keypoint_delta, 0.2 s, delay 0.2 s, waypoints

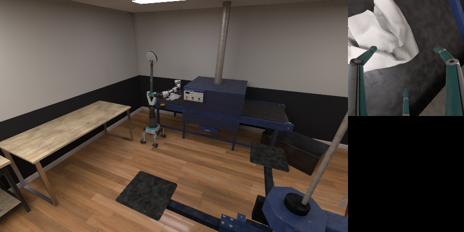R 108 1233 3864, 18 93 32, 98 -18 -2, 175, tips 0 -99 199, 83 48 200, -83 48 199. Base. Camera 2251, 0 44 90, 100 0 0

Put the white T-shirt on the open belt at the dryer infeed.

R422425479499499497499501502t500502501i500500500m500500500 B501500500
